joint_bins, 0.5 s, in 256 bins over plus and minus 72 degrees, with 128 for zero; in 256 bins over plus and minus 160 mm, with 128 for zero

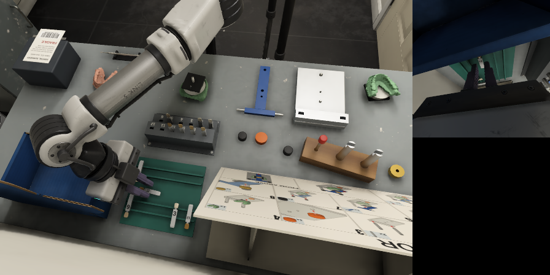R joints 13 91 100 38 100 97 56, 862 -292 33, 11 35 -93, -96 29 0, 15. Torso joints 647. Base. Camera 1018 -112 609, -42 -7 -90, 2 100 -9

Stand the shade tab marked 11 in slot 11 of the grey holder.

130 127 128 126 128 127 128 34 128 128 128 128
